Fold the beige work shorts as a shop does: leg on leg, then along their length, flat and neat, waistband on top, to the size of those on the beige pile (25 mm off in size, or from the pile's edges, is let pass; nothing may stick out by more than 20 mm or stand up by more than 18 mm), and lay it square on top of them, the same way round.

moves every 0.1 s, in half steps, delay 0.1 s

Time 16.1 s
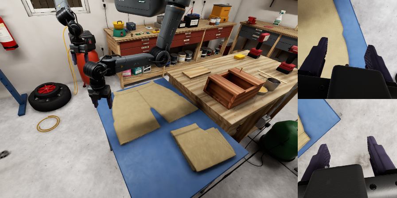C542 R389622465496598480400496498063e351519533 L443636377500600500400500505063e515583429

R564568514507480501497 L532550477500478500497
R562568512508482499500 L530548476500478500500
R561568511508482499497 L531548478500478500496
R562566512507482501500 L531548478500480500500
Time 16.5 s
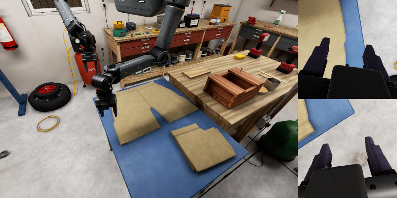C542 R403638468499599486402496483057e352532522 L450647372500600500401500488056e515584432

R561564511507482501496e519554446 L531546478498480499497
R559562510507484501500 L528544479498480499500
R555560509507484501497 L528542479499480502496
R554558513508484499500 L526542480499482502500
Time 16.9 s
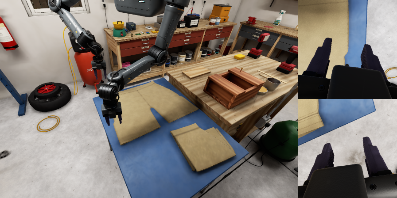C542 R416652470499600491405497470050e357544511 L456657368500600500404500473049e513583433

R551556511507484501496 L525540482500484500497
R548552508507486501500 L522536482500484500500
R546548510506486499497e533540463 L524536483500484500496
R544544510506488499500e532534467 L523534485500486500500
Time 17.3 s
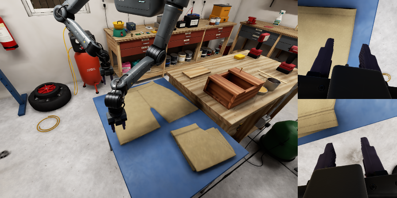C542 R427663472500600496409498459043e365554503 L462666364500600500408500461042e510582432

R538542508504490501496e534532471 L519530487500486500497
R535538505504490501500 L517526486498488499500
R529532506503490500500 L515522489498490499500
R516518503 L508512494
